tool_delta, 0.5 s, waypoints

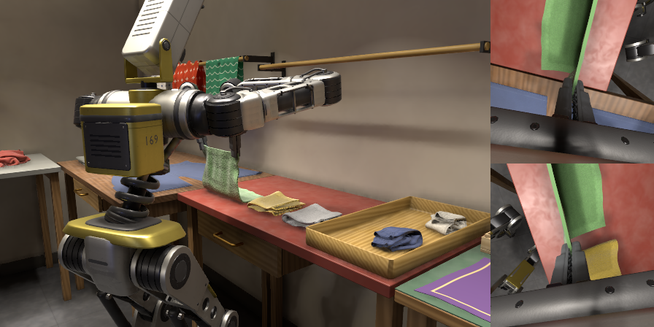R -35 199 1269, 2 97 23, 81 -16 57, 3. L -157 199 1440, 22 97 -5, -80 16 -57, 4. Base. Camera 1130, 0 18 98, 100 2 0

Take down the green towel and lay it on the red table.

R494457531506500501497 L493543531494500499501 B500500500
